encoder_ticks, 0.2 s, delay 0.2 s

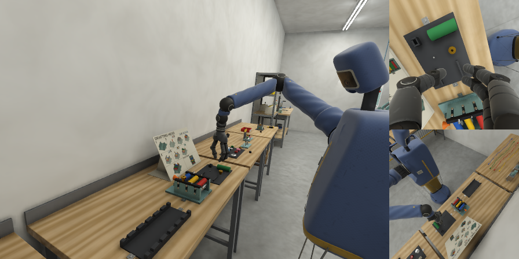R joints 124 34 -126 111 -65 20 0, 729 -194 1001, 0 1 -100, -96 29 0, 36, tips 0 -30 176, 15 29 178, -15 29 178. Torso joints 657. Base. Camera 124 909 1455, 58 -79 -21, -80 -60 5
3456,2432,609,3308,1311,2277,2045,36,0,-30,176,15,29,178,-15,29,178,657,0,0,2048

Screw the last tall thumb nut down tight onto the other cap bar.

3403,2471,602,3309,1307,2215,1852,37,0,-29,176,15,29,178,-15,29,178,656,0,0,2048
